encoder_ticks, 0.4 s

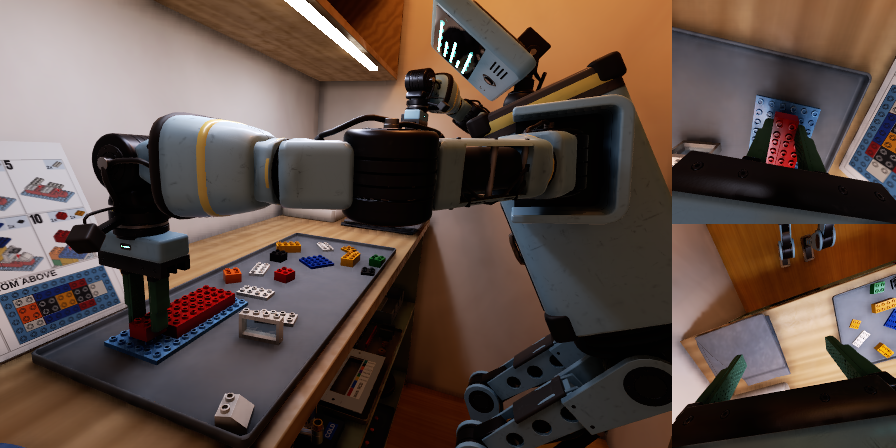R joints 151 46 -90 114 -59 102 -110, 401 -201 1126, -1 0 -100, 0 100 0, 110. L joints 110 66 -82 58 87 -89 -93, 526 620 884, -1 1 -100, 100 9 -1, 31. Torso joints 388. Camera 115 890 1125, 43 -87 -22, -89 -46 6
3769,2576,1019,3339,1377,3209,801,110,3303,2797,1113,2703,3033,1031,985,31,388

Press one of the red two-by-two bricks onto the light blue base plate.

3769,2576,1019,3340,1377,3209,801,110,3293,2795,1114,2705,3034,1040,989,21,388
